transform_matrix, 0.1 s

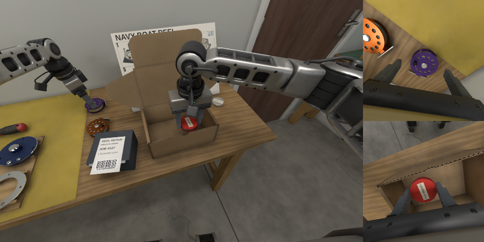R 418 -62 97, -1 -1 -100, -13 99 -1, 56. L 618 332 59, 8 -12 -99, 81 59 0, 100. Base. Head -6 49. Camera 117 -8 458, 65 -7 -76, -10 -99 0
right matrix: -0.992 -0.128 -0.006 0.418 -0.128 0.992 -0.010 -0.062 0.007 -0.009 -1.000 0.097; gripper: 0.056
left matrix: -0.586 0.806 0.082 0.618 0.798 0.592 -0.118 0.332 -0.144 -0.004 -0.990 0.059; gripper: 0.100
base: 0.000 0.000 0.000
head: -0.100 0.862

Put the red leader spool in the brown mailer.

right matrix: -0.992 -0.129 -0.004 0.416 -0.129 0.992 -0.009 -0.072 0.005 -0.008 -1.000 0.050; gripper: 0.045
left matrix: -0.600 0.796 0.084 0.620 0.787 0.606 -0.117 0.330 -0.144 -0.004 -0.990 0.039
head: -0.102 0.861
